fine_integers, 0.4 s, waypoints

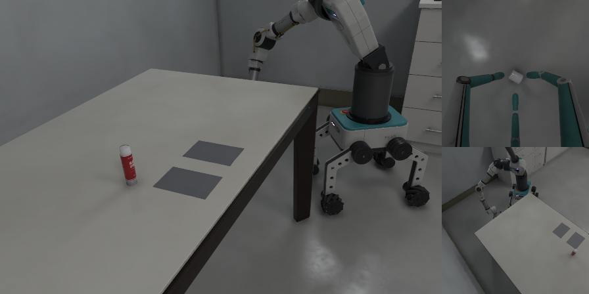R 465 -294 62, 0 0 -100, 97 25 0, 59, tips 0 -35 199, 31 18 199, -31 18 199. Base. Camera 757 1560 1194, -4 -87 -50, -100 8 -6
46522,-29419,6200,-19222,-24810,-47,5865,0,-3549,19923,3084,1816,19928,-3106,1799,19930,0,0,0

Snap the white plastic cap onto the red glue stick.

46597,-29406,2803,-19647,-25323,-1252,5885,0,-3569,19926,3108,1837,19933,-3150,1846,19968,-1,8,0
